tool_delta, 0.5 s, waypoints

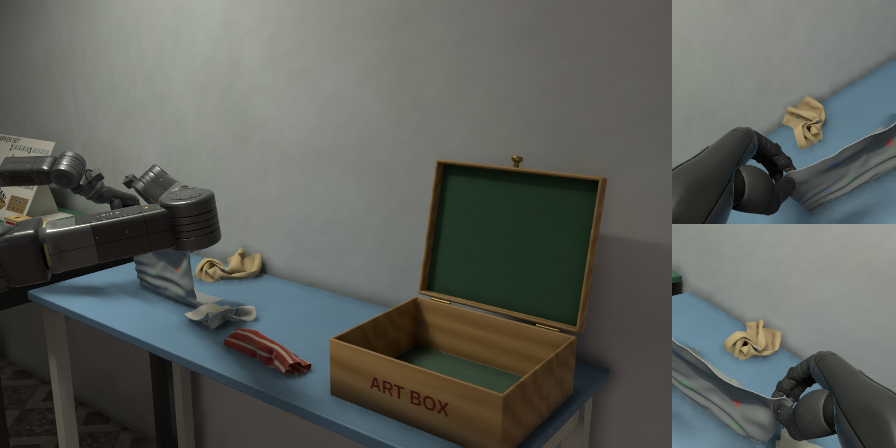R -357 460 1606, -9 97 21, 58 -12 81, 0, tips 17 45 122, 23 56 125, 6 52 123, -10 43 56, -22 42 51. L -523 461 1744, 23 97 -5, -68 13 -72, 0, tips 17 -45 122, 24 -57 126, 6 -50 122, -10 -43 56, -22 -42 51. Base. Camera 615, 0 25 97, 100 1 0

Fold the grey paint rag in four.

R498469519502500500500t500513495i498491497m500494497r500500499l501500500 L498532518498500500500t501485493i497512495m499503499r500500500l501501500 B500500500
